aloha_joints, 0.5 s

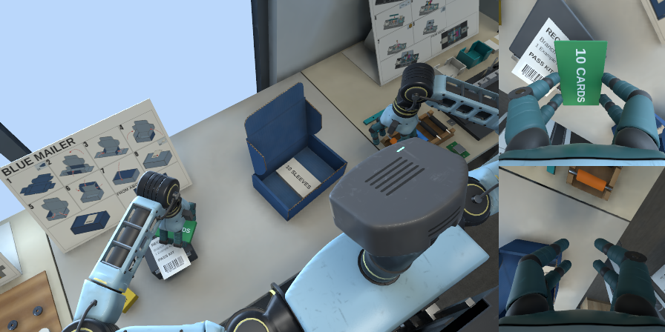R joints 112 97 -95 136 -80 102 20, 313 -338 942, 1 1 -100, -94 -35 -1, 34, tips 19 -25 131, 19 25 131, -19 25 131, -19 -25 131. L joints 92 68 -88 120 -88 93 7, 413 257 896, 1 1 -100, 71 -71 0, 54, tips 18 34 131, 19 -37 131, -19 -36 131, -19 34 131. Torso joints 603. Base. Camera 2 235 1752, 48 -22 -85, -52 -85 -6
[1.614, 1.178, -1.536, 2.087, -1.531, 1.626, 0.127, 0.48, 0.018, 0.034, 0.131, 0.019, -0.037, 0.131, -0.019, -0.036, 0.131, -0.019, 0.034, 0.131, 1.951, 1.686, -1.659, 2.378, -1.390, 1.789, 0.355, 0.31, 0.019, -0.025, 0.131, 0.019, 0.025, 0.131, -0.019, 0.025, 0.131, -0.019, -0.025, 0.131, 0.603, 0.000, 0.000, 0.000]

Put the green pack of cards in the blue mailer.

[1.642, 0.847, -1.551, 2.282, -1.492, 1.595, 0.242, 0.35, 0.018, 0.018, 0.128, 0.019, -0.012, 0.126, -0.019, -0.012, 0.126, -0.019, 0.010, 0.125, 1.952, 1.687, -1.658, 2.378, -1.389, 1.789, 0.354, 0.31, 0.019, -0.026, 0.131, 0.019, 0.026, 0.131, -0.019, 0.025, 0.131, -0.019, -0.024, 0.131, 0.603, 0.000, 0.000, 0.000]
